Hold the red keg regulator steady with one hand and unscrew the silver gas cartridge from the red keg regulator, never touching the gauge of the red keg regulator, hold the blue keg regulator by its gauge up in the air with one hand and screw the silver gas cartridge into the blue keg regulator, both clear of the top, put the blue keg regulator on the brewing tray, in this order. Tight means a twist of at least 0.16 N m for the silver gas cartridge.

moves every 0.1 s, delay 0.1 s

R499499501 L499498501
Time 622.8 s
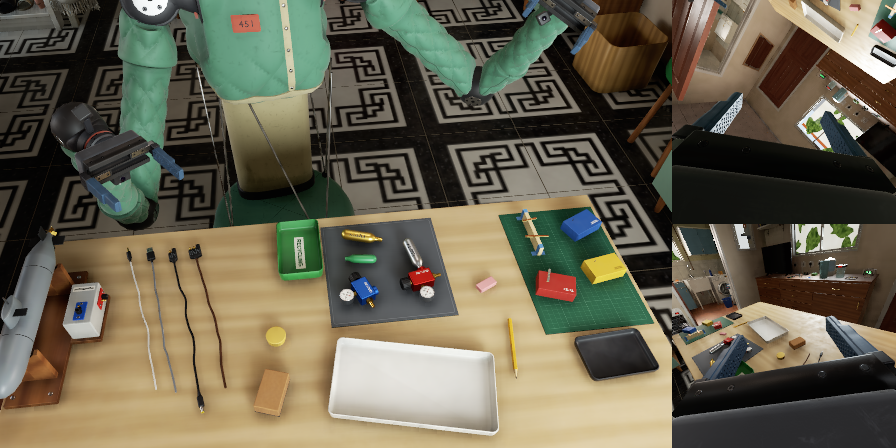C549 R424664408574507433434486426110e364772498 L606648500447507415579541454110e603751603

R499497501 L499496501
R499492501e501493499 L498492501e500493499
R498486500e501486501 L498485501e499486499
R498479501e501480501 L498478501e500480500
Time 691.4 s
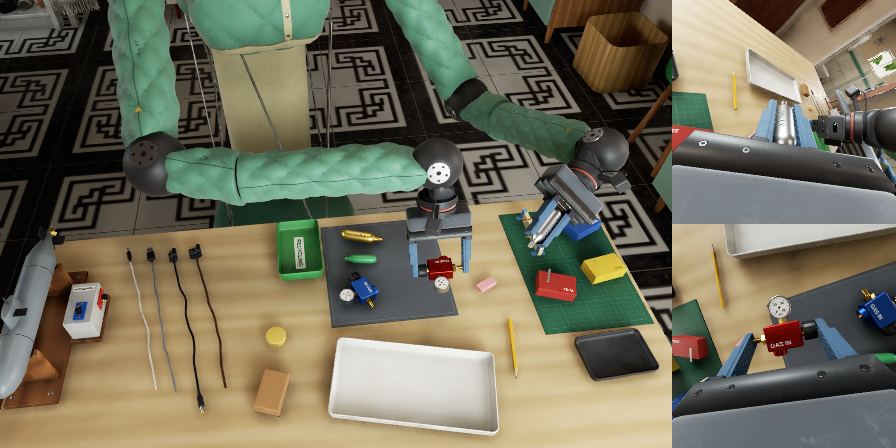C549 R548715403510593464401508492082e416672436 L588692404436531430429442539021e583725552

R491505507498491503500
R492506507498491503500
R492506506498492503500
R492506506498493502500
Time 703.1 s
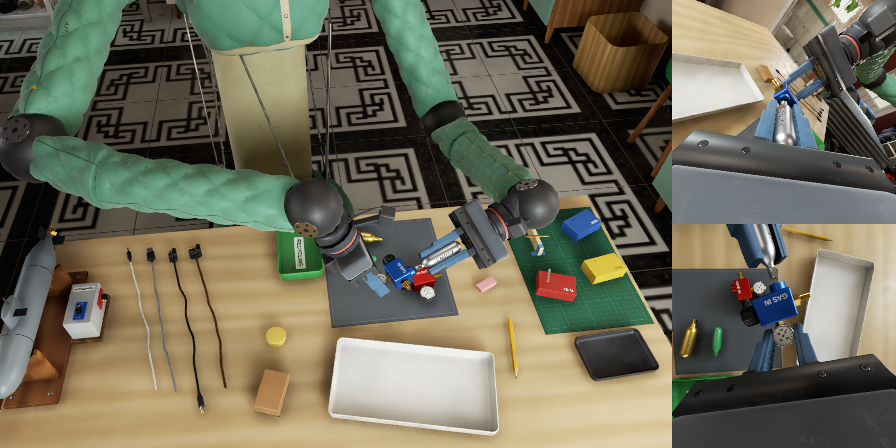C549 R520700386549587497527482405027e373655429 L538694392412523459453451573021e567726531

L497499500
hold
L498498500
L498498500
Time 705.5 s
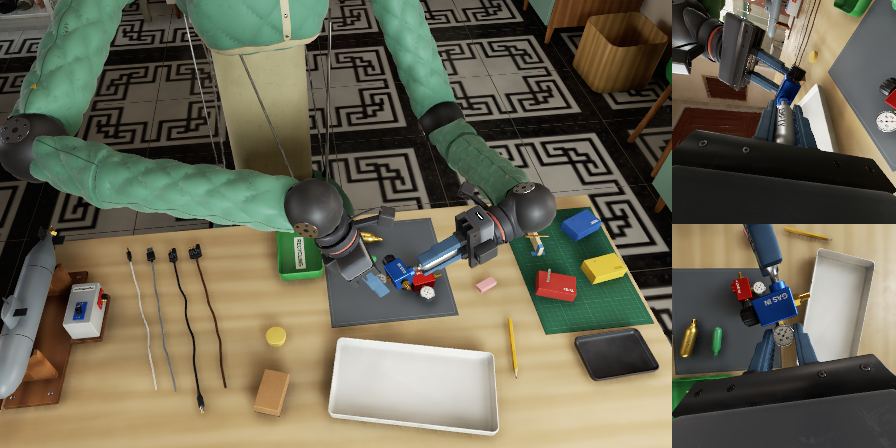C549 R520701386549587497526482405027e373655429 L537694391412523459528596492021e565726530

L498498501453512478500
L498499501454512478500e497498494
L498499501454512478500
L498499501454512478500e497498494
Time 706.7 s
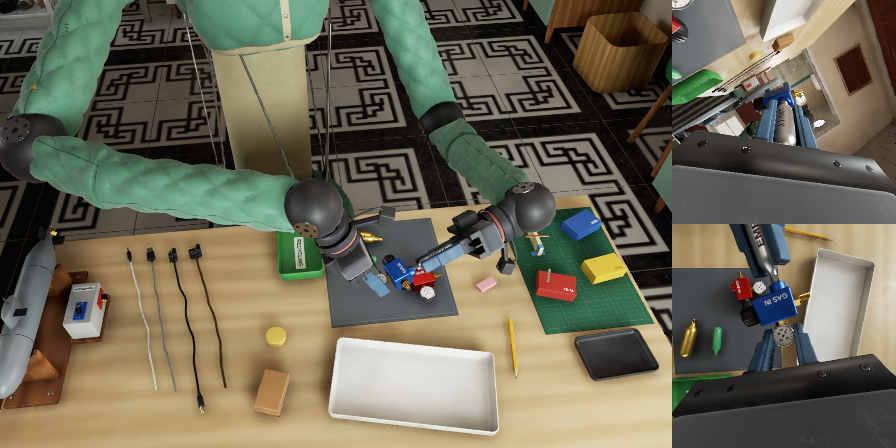C549 R520701386549587497527482405027e373655429 L537694391412523459507420441021e565726531

L500498501454512478500e498498494
L501498502453512477500
L501497502457511479500e499497495
L501498502473507487500
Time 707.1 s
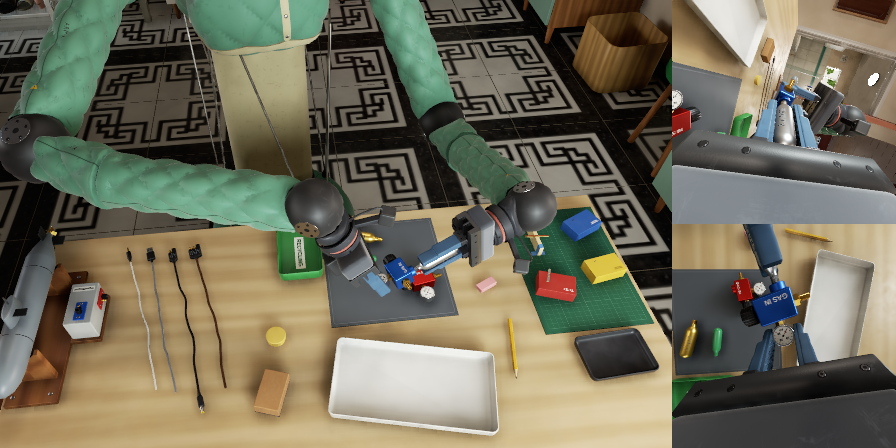C549 R520700386550587497527482405027e373655429 L537694391412523459473404504021e565726531

L501498502490503495500
hold
L501498501500500500500
hold
L499498501
hold
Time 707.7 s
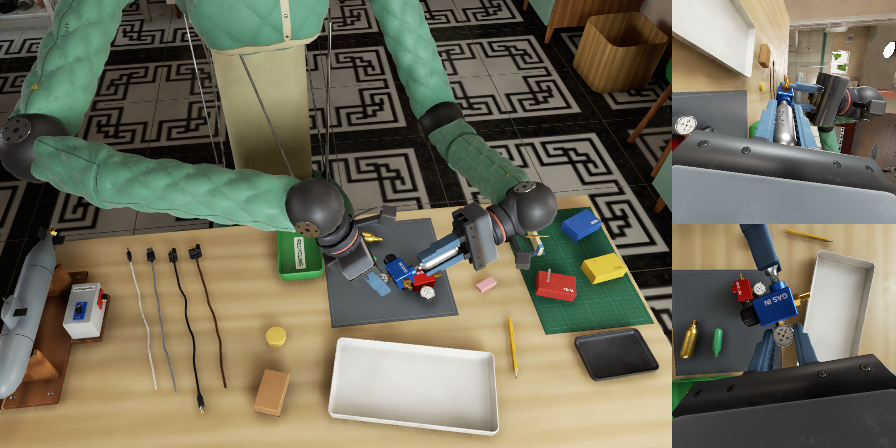C549 R520700386549587497527482405027e373655429 L537694391412523459469406513021e565726531

hold
hold
L499498501
hold
hold
hold
L499498501500500500510
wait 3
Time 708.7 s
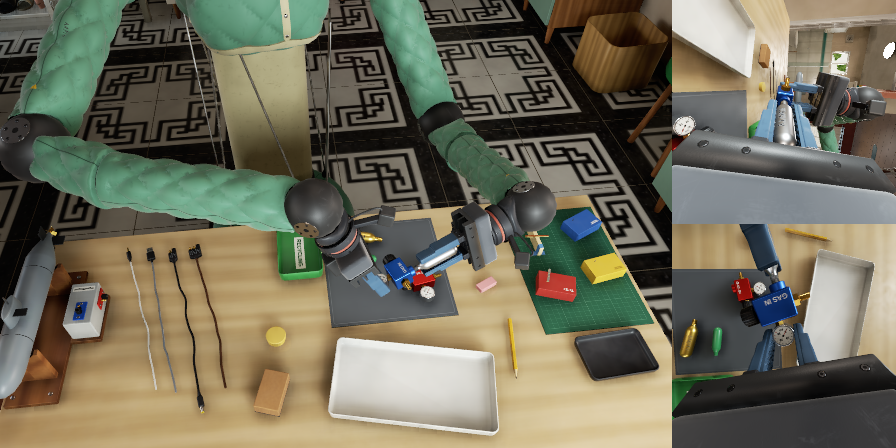C549 R520700386549587497527482405027e373655429 L537694391412523459469406513021e565726531

hold
hold
hold
L500498501512497505500
L501498502530492514500
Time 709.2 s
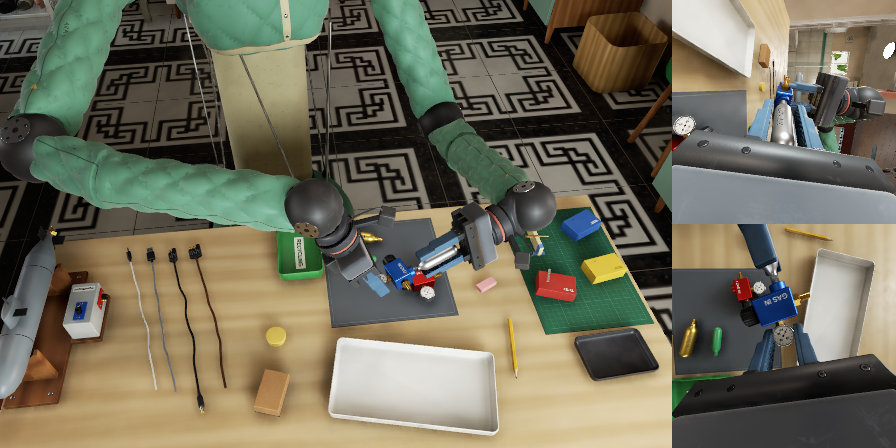C549 R520701386549587497527482405027e373655429 L537694391412523459470405512031e565726531

L501498502544488521500e499498495
L500499501548487523500
L499498500548488523500e497498493
L499498501548488522500
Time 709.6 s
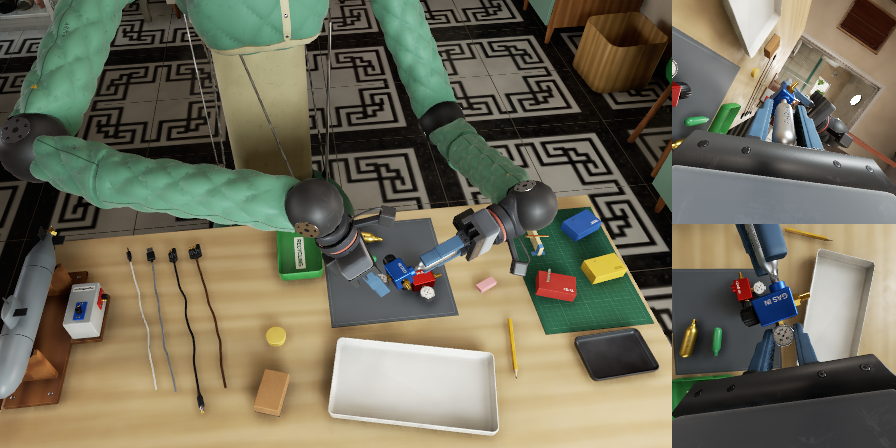C549 R520701386549587497527482405027e373655429 L537694392412523459501414449031e565726531

L499498501550487523500e498498494
L499498501550487523500
L498499501549487523500e498498495
L499498501549487523500
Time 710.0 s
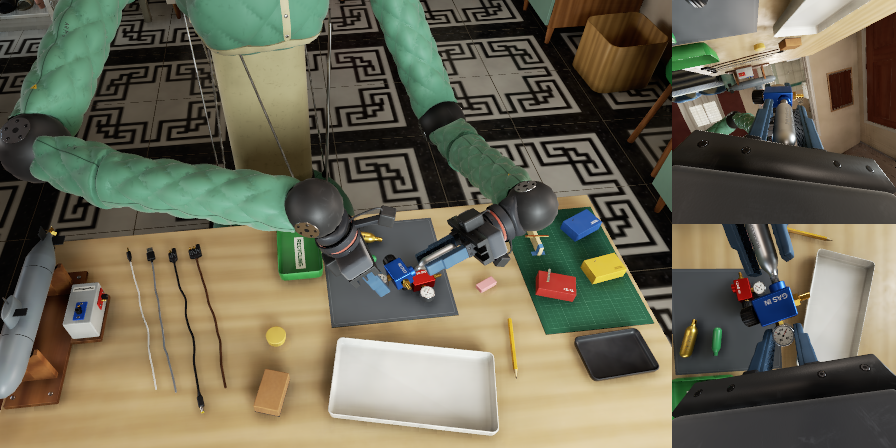C549 R520701386549587497527482405027e373655429 L537694392412523459535474410031e566726531

L499498501550487523500e498498495
L499498501550487523500
L499499500550487523500e497499494
L499499500548487523500
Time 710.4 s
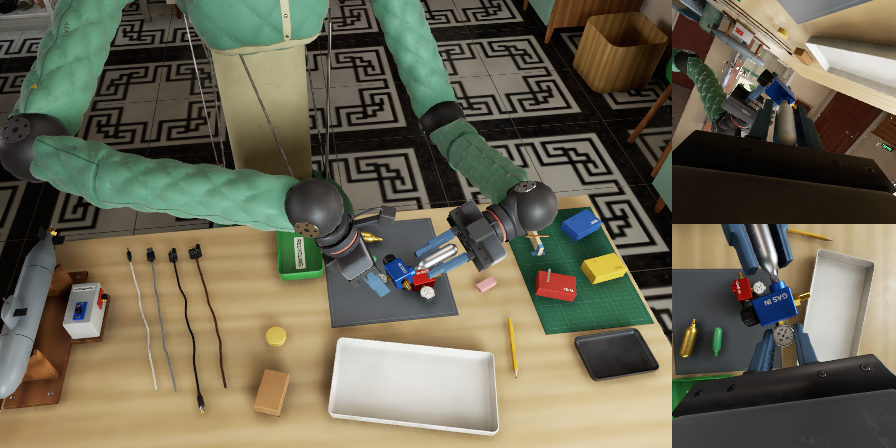C549 R520701386549587497527482405027e373655429 L537694392412523459547552428031e566726531

L498498501549487523500
L499498501550487523500e499497495
L500498501549487522500
L498499501549487523500e498498495
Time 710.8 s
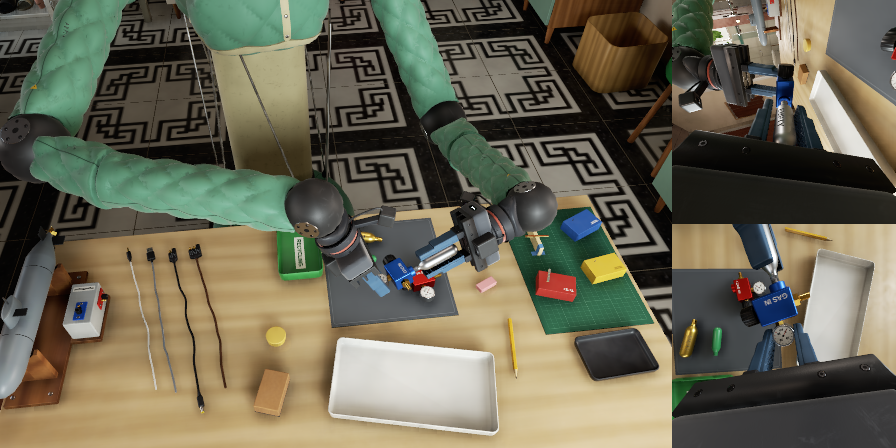C549 R520700386549587497527482405027e373655429 L537694391412523459528596492031e566726531

L499498501550487523500
L499498500550487523500e497498494
L499498500548487522500
L498499501548487523500
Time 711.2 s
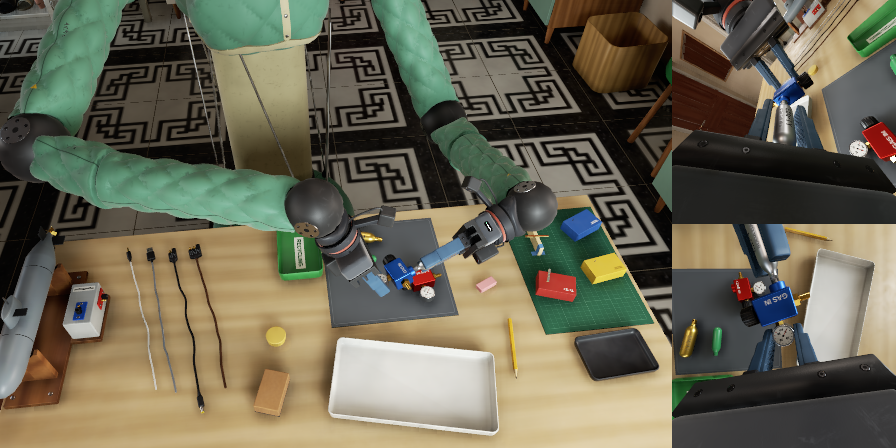C549 R520701386549587497527482405027e373655429 L537694391412523459492579561031e566726531

L499498501550487523500e499498495
L499498501550487524500
L498498501548487523500e498498494
L499499501549488523500
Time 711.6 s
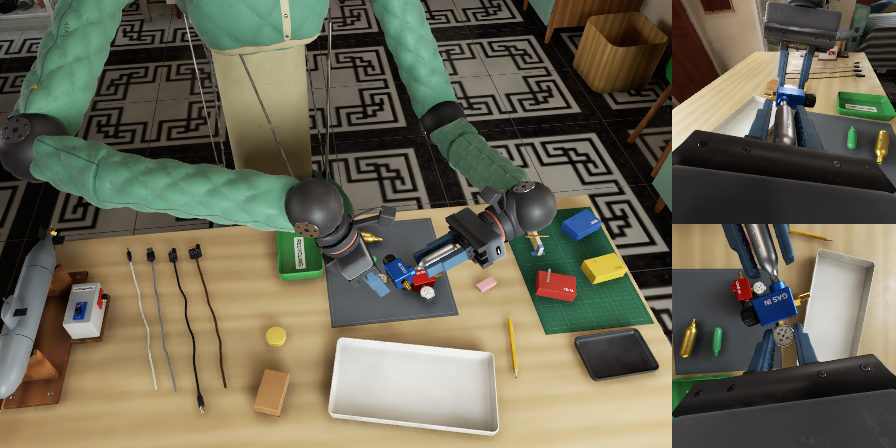C549 R520701386549587497527482405027e373655429 L537694391412523458460511591031e566726531

L499498501550487523500e499497493
L499498501549487522500
L498498501538490518500
L499498500519495509500
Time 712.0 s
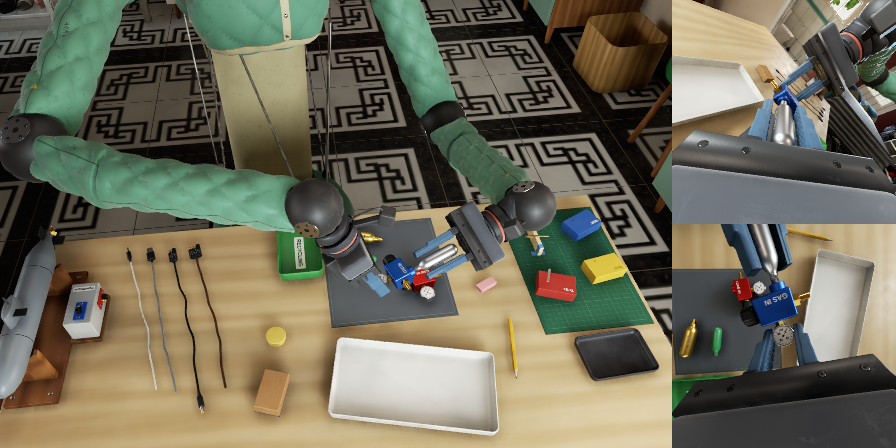C549 R520701386549587497527482405027e373655429 L537694391412524459454438563031e567726531

hold
hold
hold
L499498501500500500469
hold
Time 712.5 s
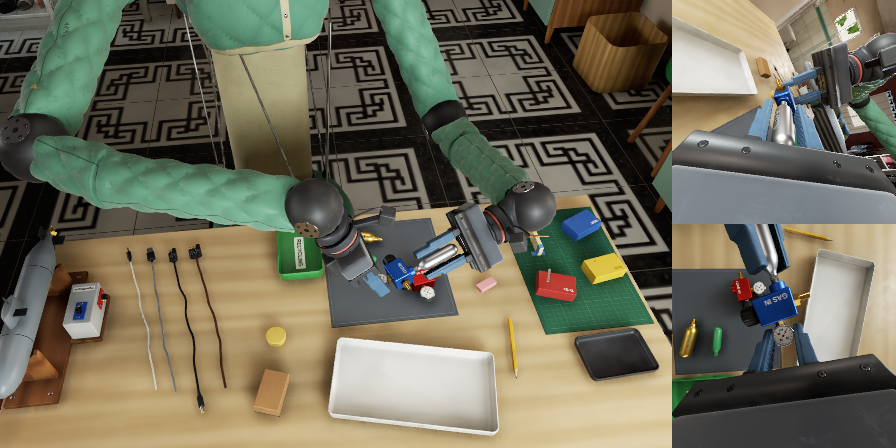C549 R520701386549587497527482405027e373655429 L537694391412523459455430556031e567726531

hold
hold
L499499501489503495500e495499494
L499499501469508486500
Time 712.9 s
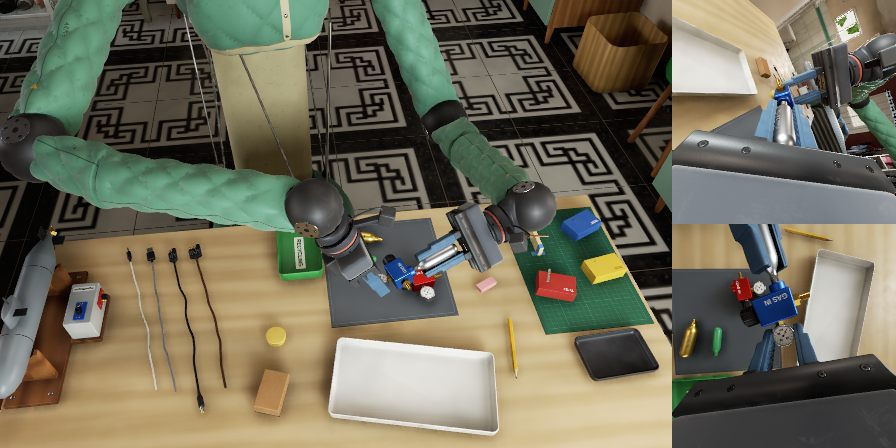C549 R520701386549587497527482405027e373655429 L537694391412523459454434560021e566726531

L499498501455512479500e497499494
R499497501501500499500 L499498501452513477500
L499498501451513477500e497498494
L499498501451513477500
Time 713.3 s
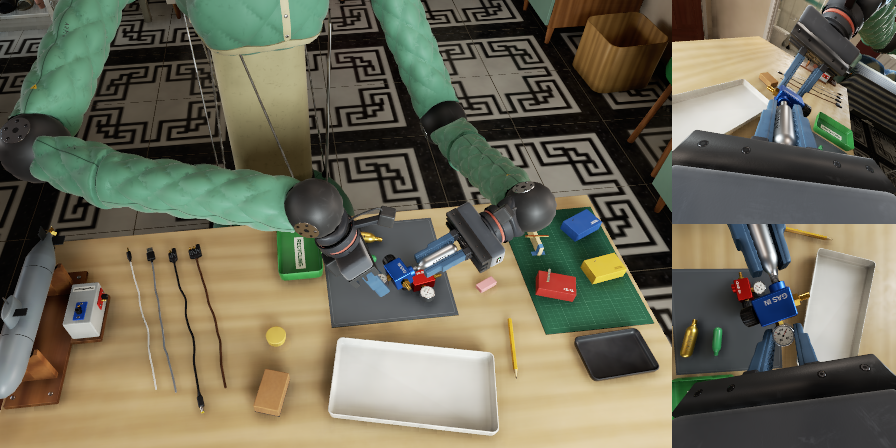C549 R520701386549587498526482405027e373655429 L536694391412523459458504591021e566726531

L499499501451513477500e497498494
L499499501451513477500
L499498501451513477500e498499494
L500498501451513477500
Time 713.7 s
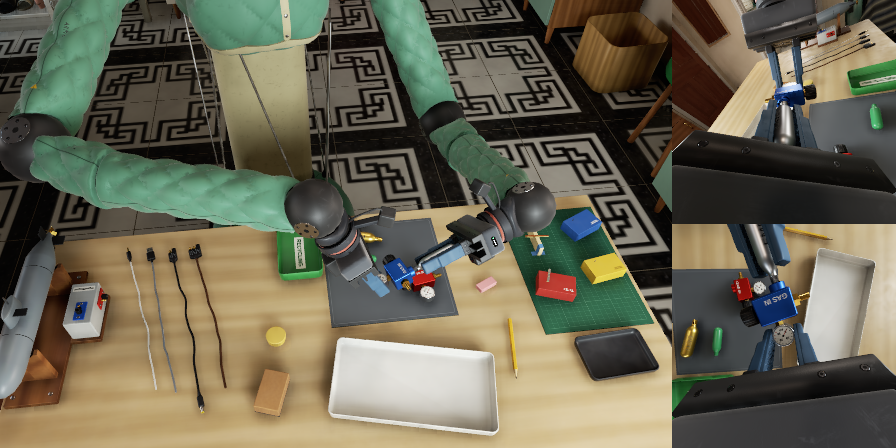C549 R520701386549587498526482405027e373655429 L536694391412523459488573567021e566726531

L499498501450513476500e498498494
L499498501451513477500
L499499501451513477500e497498494
L500499501450513477500
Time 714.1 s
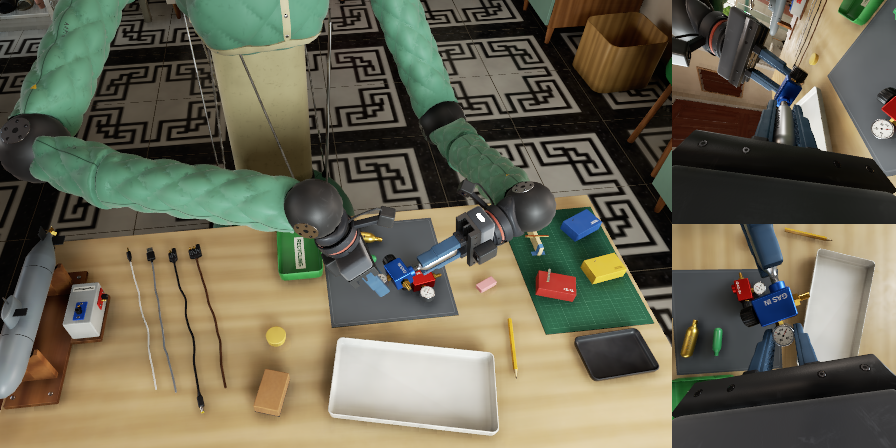C549 R520700386549587498526482405027e373655429 L536694391412523459525597499021e565726531

L499498501451513477500e498498494
L499498501451513476500
L499498501451513476500e498498494
L499499501450513476500
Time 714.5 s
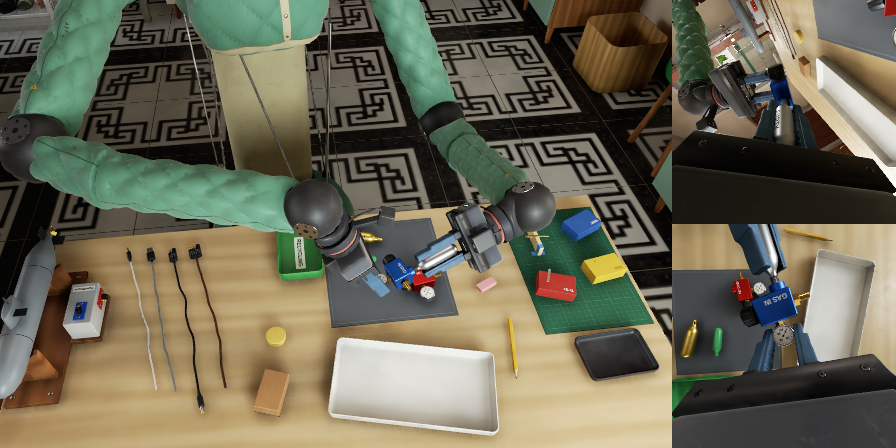C549 R520700386550587498526482405027e373655429 L536694391412523459547557433021e565726531

L499499501451513477500e498498494
L499498501451513477500
L499498501450513476500e499497494
L499498501450513476500
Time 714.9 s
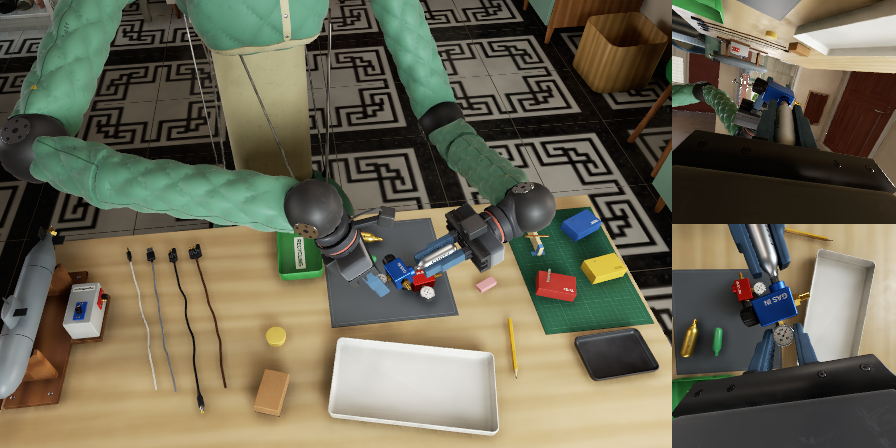C549 R520700386550587498527482405027e373655429 L536694391412523459538481409021e565726531

L499499501452513477500e498498494
L499499501452513477500
L499498501450513477500e498498494
L499498501450513476500
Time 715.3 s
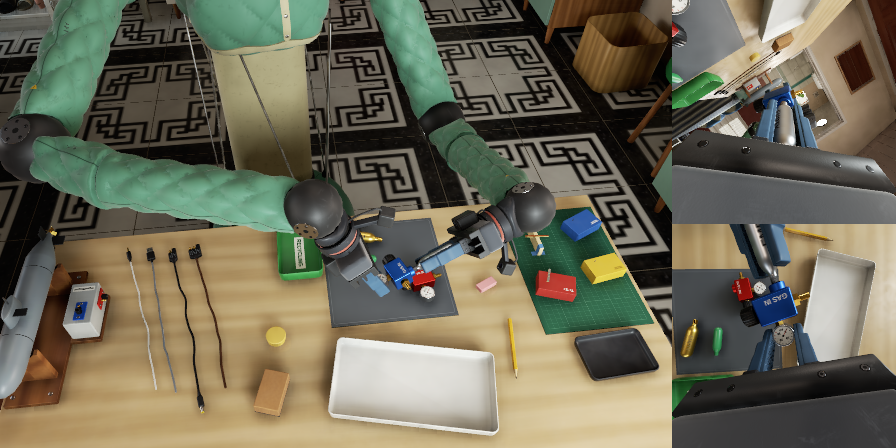C549 R520701386549587498527482405027e373655429 L536694391412523459505417444021e565726531

L499498501451513477500e498498494
L499498501451513477500
L499498501462510482500
L499498501481505491500
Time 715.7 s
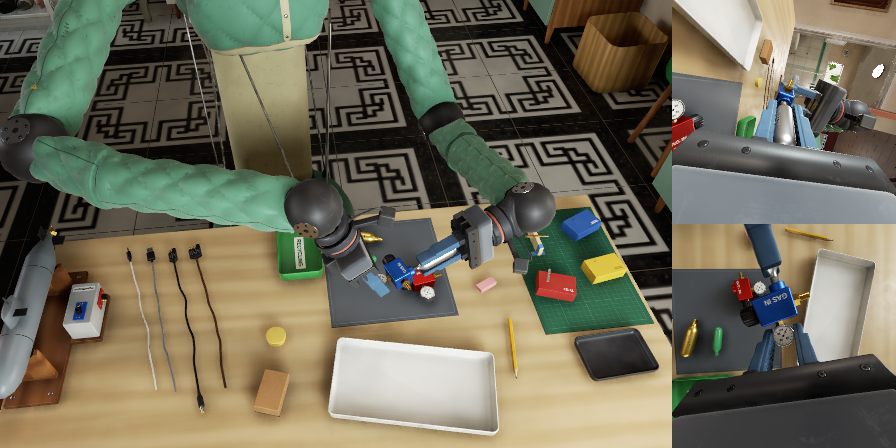C549 R520700386549587498527482405027e373655429 L536694391412523459471405509021e566726531

hold
hold
L499498501500500500510
hold
hold
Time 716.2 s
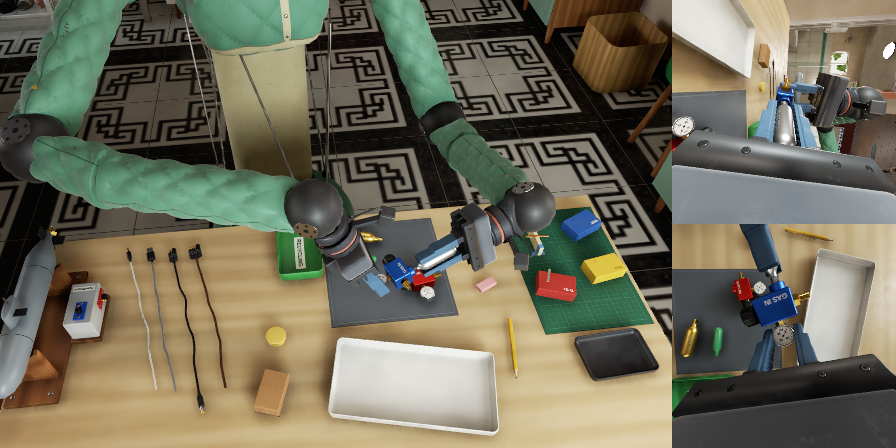C549 R520700386549587498527482405027e373655429 L536694391412523459469406513023e566726531

hold
L500499501503499501500e495498494
L500499501520495509500e495498494
L499498501538490518500
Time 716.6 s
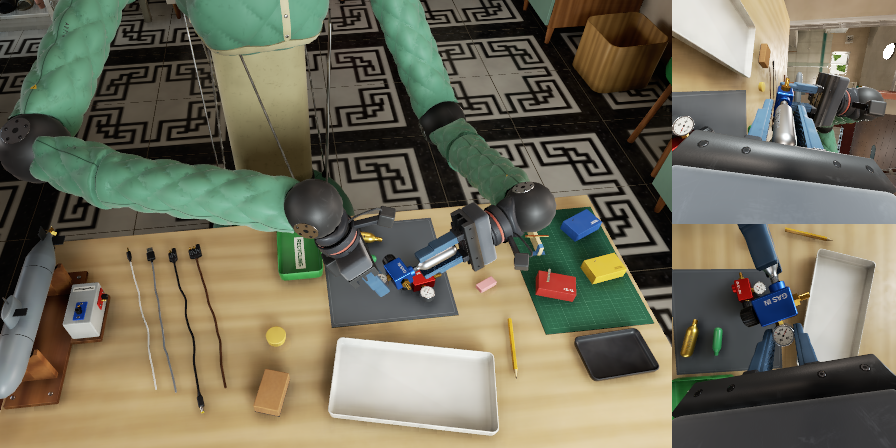C549 R520700386549587498527482405027e373655429 L537694391412523459471405508031e565726531

L498498501548488522500e499498494
L499498501549487523500
L499498501550487524500
L499498501549487523500e498498495
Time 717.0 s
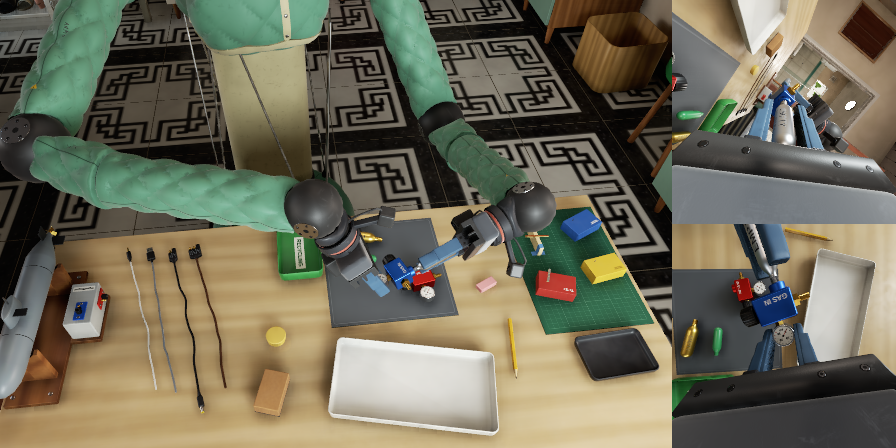C549 R520701386549587498527482405027e373655429 L536694391412523459506419442031e565726531

L499498501550487523500
R499498501 L499499501550487523500e498498494
L500499501550487523500
L499498501549487523500e498499494
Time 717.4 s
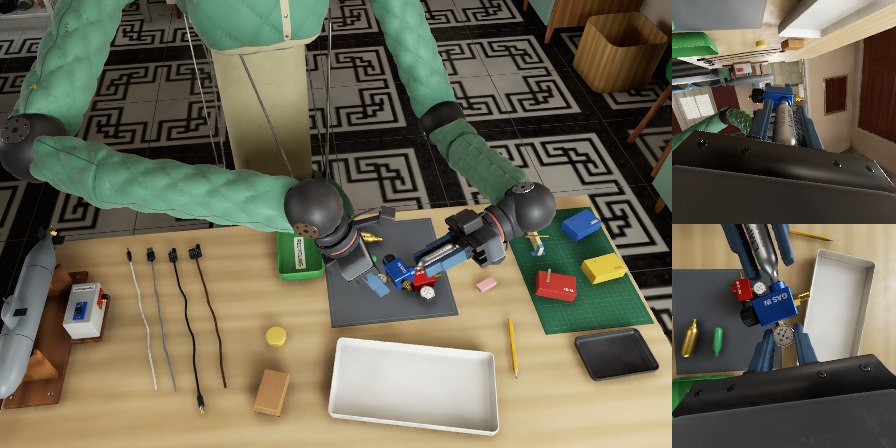C549 R520701386549587498527482405027e373655429 L536694391412523459538485409031e565726531

L499498501549487523500
L499498501549487523500e497498495
L499498501549487523500
L499498501548487523500e498498495
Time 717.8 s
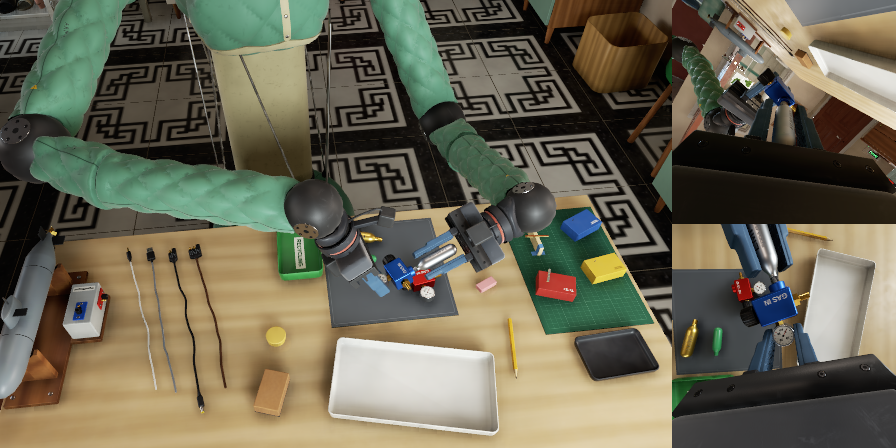C549 R520700386549587498527482405027e373655429 L536694391412523459546560434031e565726531

L499499501550487523500
L499498500549487523500e499498494
L499498500550487523500
L499498501550487523500e498498494
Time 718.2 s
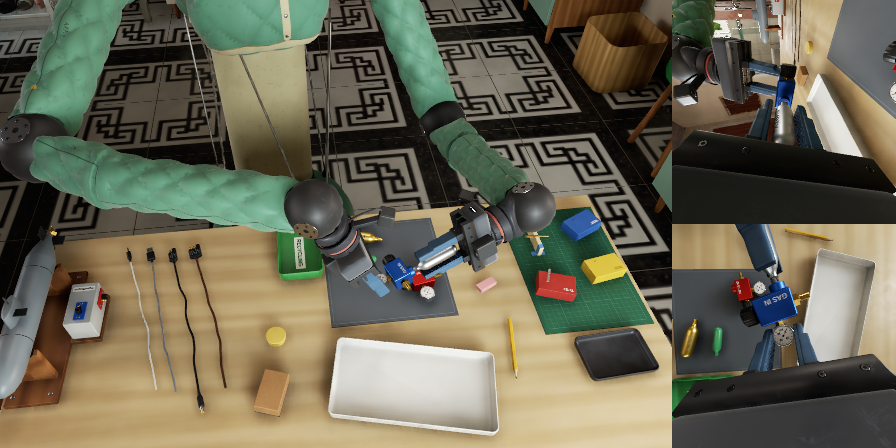C549 R520701386549587498527482405027e373655429 L536694391412523459525597501031e566726531

L500498501550487523500
L499498501550487523500e497498494
L499498501549487523500
L498498501548487523500
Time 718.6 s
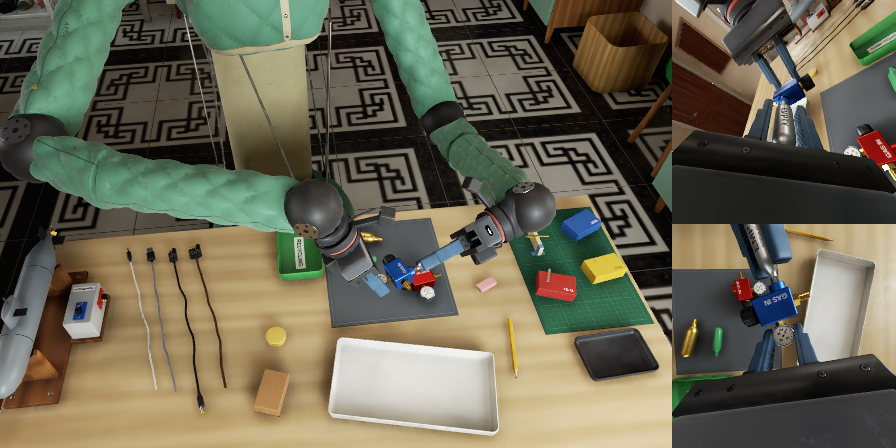C549 R520700386549587498527482405027e373655429 L536694391412523459487572568031e565726531

L499499501549487523500e499498495
L500498501548488523500
L499498501550487523500e498498493
L499498501550487523500
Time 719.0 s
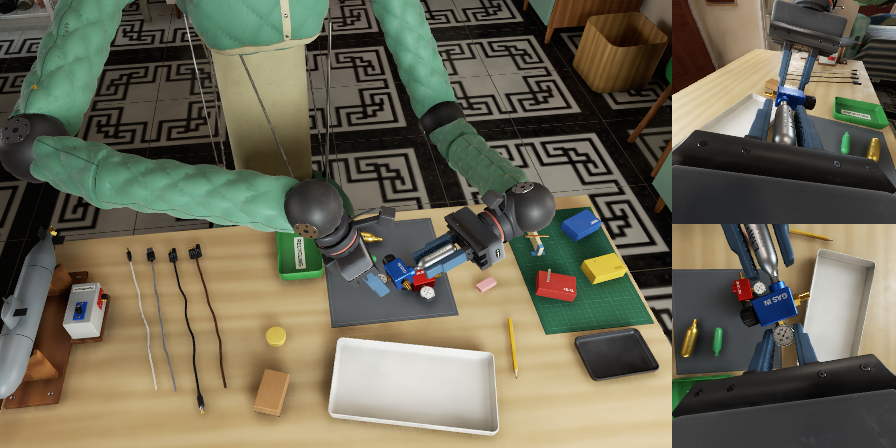C549 R520701386549587498527482405027e373655429 L536694391412523459458501591031e566726531

L499498501549487523500
L500498501545489521500e499497494
L499498501529493514500
L498499500510497505500
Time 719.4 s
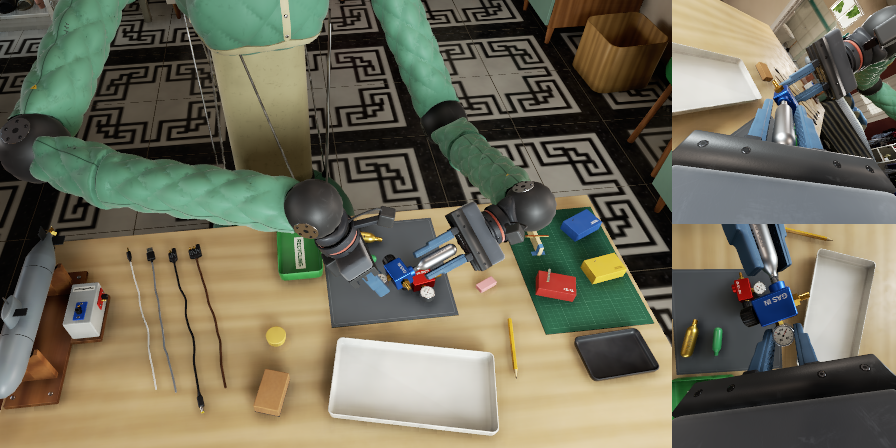C549 R520700386549587498527482405027e373655429 L536694391412523459455433559031e566726531

hold
L499498501
L499498501500500500469
hold
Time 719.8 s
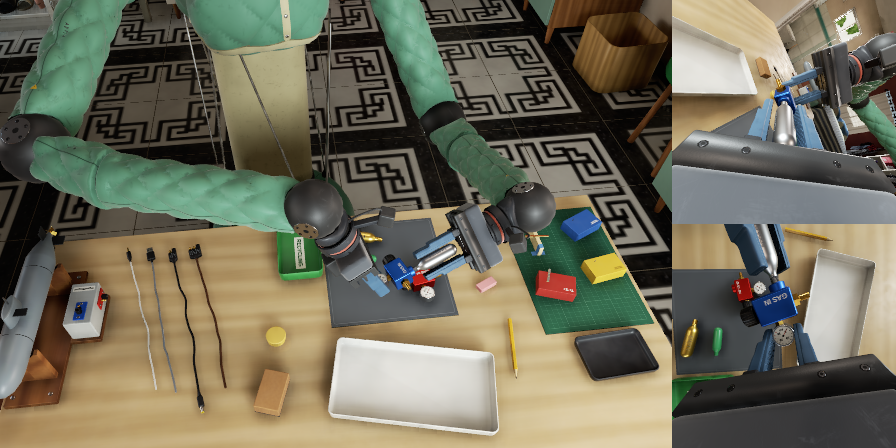C549 R520701386549587498527482405027e373655429 L536694391412523459455430556031e566726531

hold
hold
L499498501496501498500
L499498501479506490500
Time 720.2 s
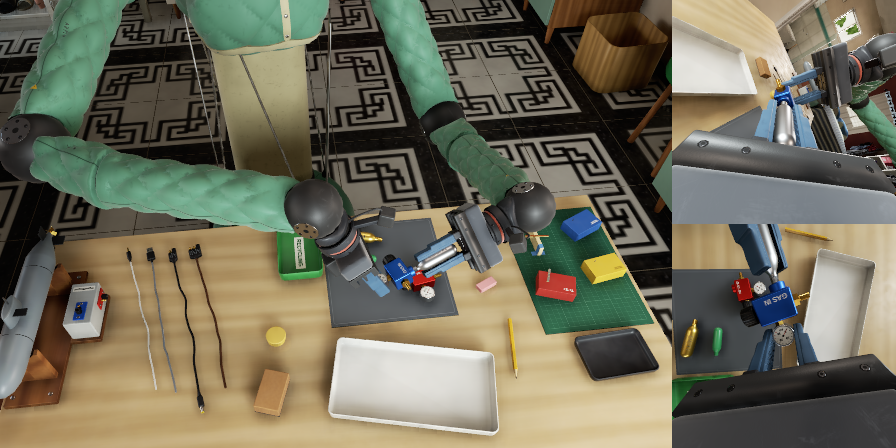C549 R520701386549587498526482405027e373655429 L536694391412523459455430556021e566726531

L499498501461510482500e498498494
L499498501453512478500
L499498501451513477500e497498494
L499498501450513476500
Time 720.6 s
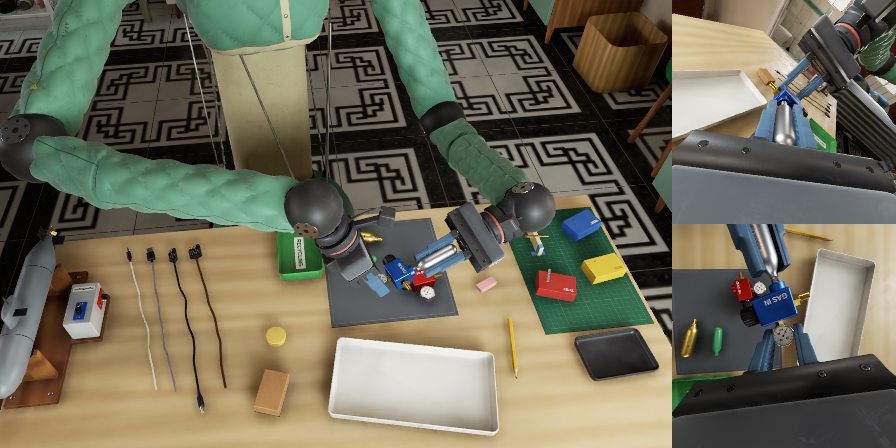C549 R520700386549587498526482405027e373655429 L536694391412523459454483587021e566726531

L499499501450513476500e497498494
L499499501451513477500
L499498501450513476500e498498494
L499498501450513476500
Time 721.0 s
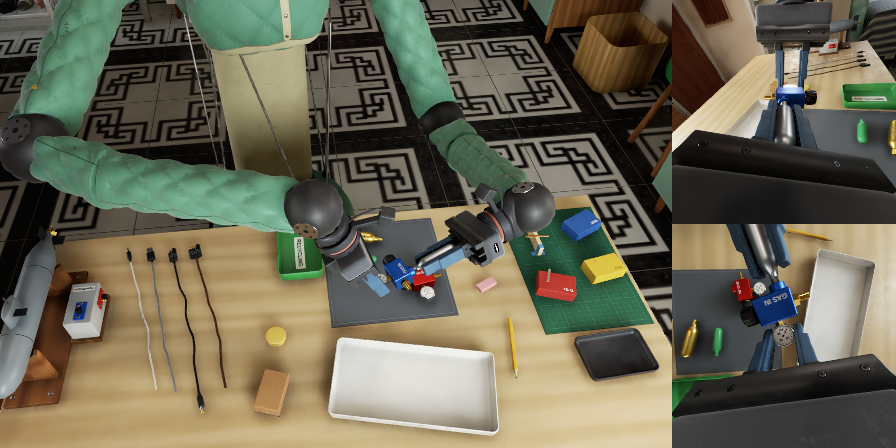C549 R520701386549587498526482405027e373655429 L536694391412523459479559578021e565726531

L499498501451513477500e498498494
L499498501451513477500
L499498501451513477500e498498494
L499499501451513477500
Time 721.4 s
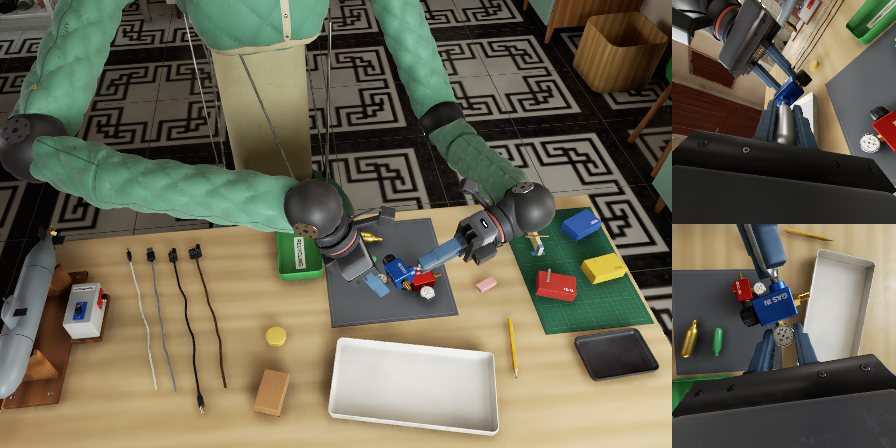C549 R520700386550587498526482405027e373655429 L536694391412523459516597519021e565726531

L499499501450513476500e498498494
L499498501450513476500
L499498501450513476500e498498494
L499498501450513476500
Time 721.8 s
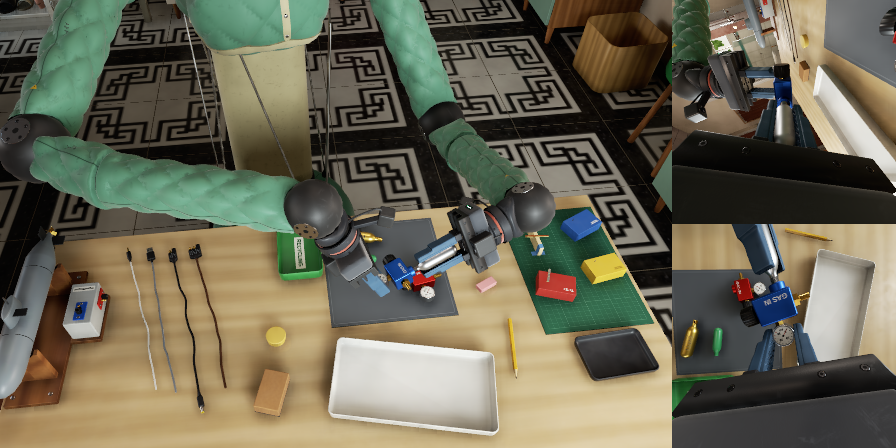C549 R520700386550587498526482405027e373655429 L536694391412523459544572447021e565726531

L499499501451513477500e498498494
L499498501451513477500
L499498501451513477500e498498494
L499498501451513476500
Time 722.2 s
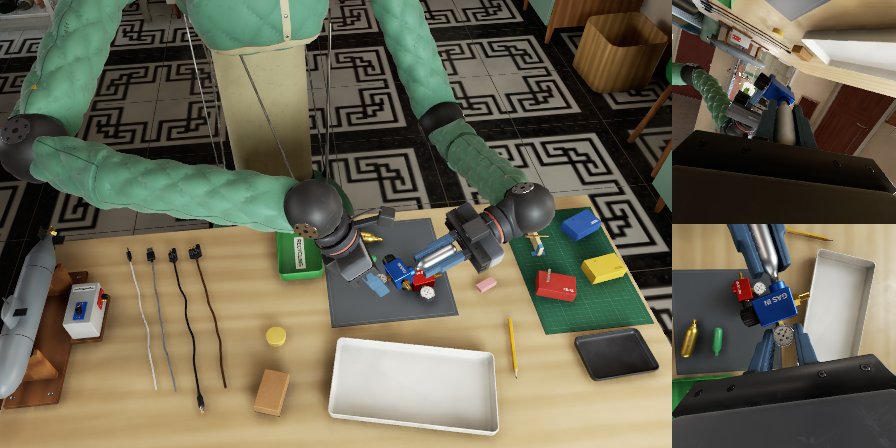C549 R520700386550587498527482405027e373655429 L536694391412523459543502410021e565726531

L499498501450513476500e497498494
L499498501450513476500
L499499501451513477500e498498494
L499499501451513477500
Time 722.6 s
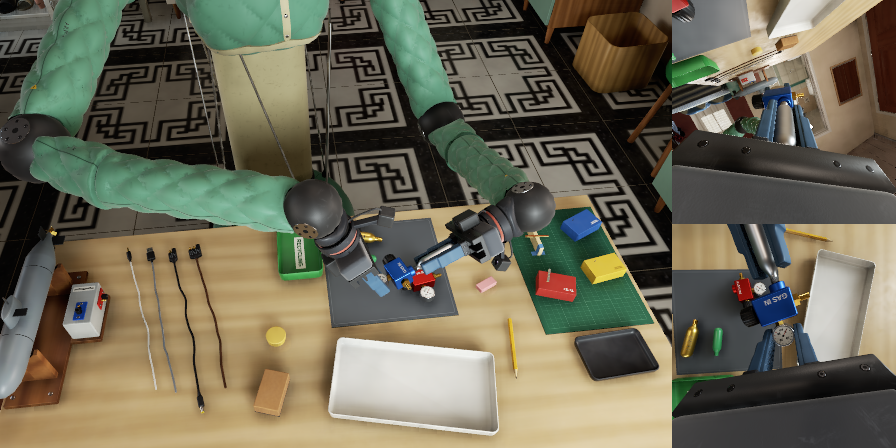C549 R520700386550587498527482405027e373655429 L536694391412523459514430430021e565726531

L499498501451513477500e498498494
L499498501450513476500
L499498501454512478500e498497494
L499498501471508486500
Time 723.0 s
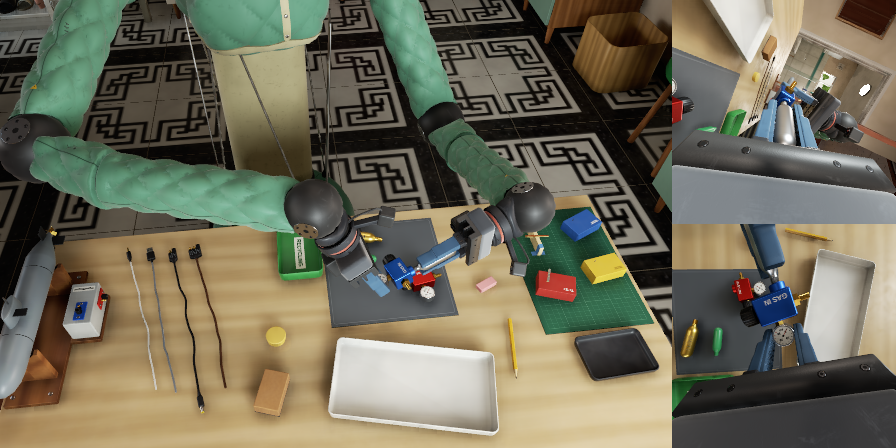C549 R520701386550587498527482405027e373655429 L536694391412523459477403495021e565726531

L499498501488503494500
hold
hold
L499498501500500500510
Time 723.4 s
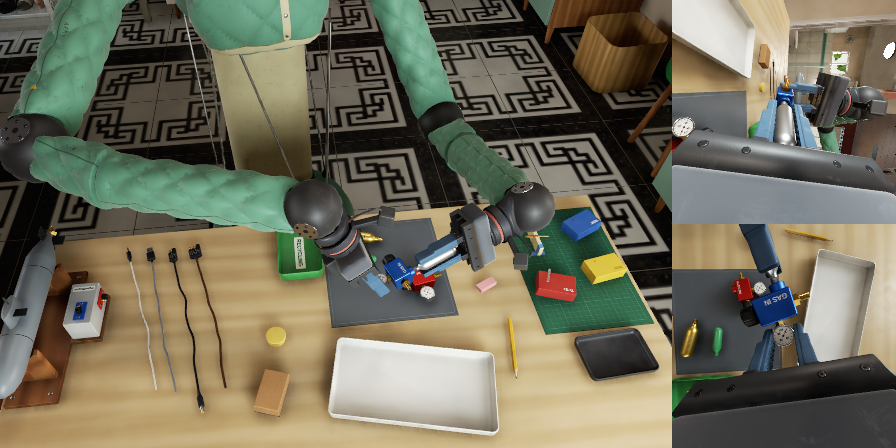C549 R520701386550587498527482405027e373655429 L536694391412523458469406513021e565726531

hold
hold
hold
L500499501504499502500
L500499501520495510500
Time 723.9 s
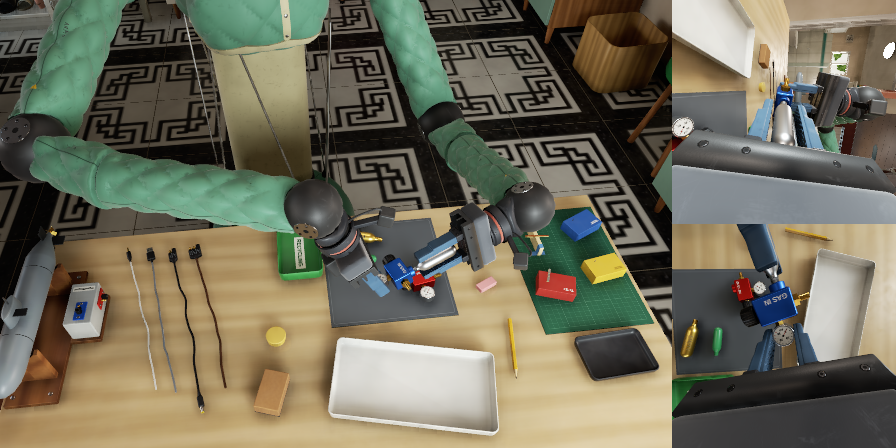C549 R520701386549587498527482405027e373655429 L536694391412523459469406513031e565726531

L499498501538490518500e499498494
L499498501547488522500
L499498501549487523500e498498493
L499498501550487523500
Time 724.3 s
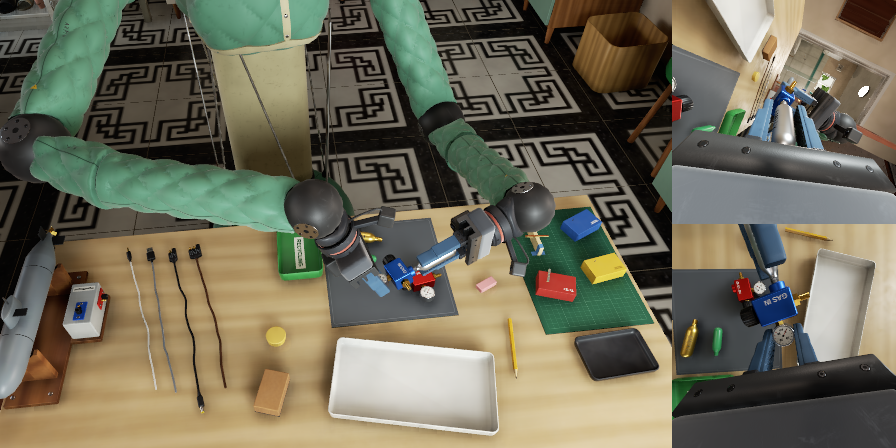C549 R520701386549587498527482405027e373655429 L536694391412523459496409458031e565726531

L499498501550487523500e498498494
L499498501549487523500
L499498501549487523500e497498494
L499498501550487523500
